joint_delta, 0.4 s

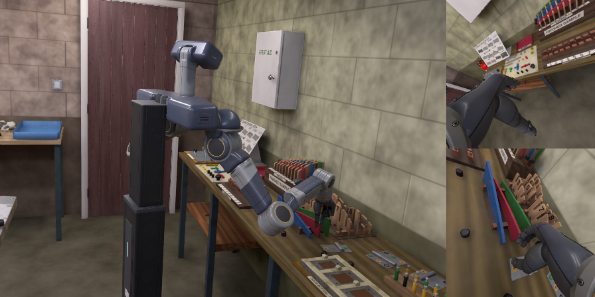R joints 56 48 -68 86 57 -71 -19, 537 -233 90, -5 -1 -100, 83 56 -4, 32, tips 15 23 125, 24 70 125, 6 70 126, -10 40 66, -22 40 59. L joints 107 60 -29 91 66 -109 -28, 221 610 288, -1 0 -100, -97 -26 1, 96, tips 15 12 123, 21 -106 124, 4 -106 125, -13 -107 122, -28 -104 102. Torso joints 670. Base. Camera -587 -1375 710, 49 85 -22, 87 -48 7

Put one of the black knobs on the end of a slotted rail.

R547551539321688453128499t500500500i500500501m500500500r500500500l500500499 L500501500500500500501500 B500500500
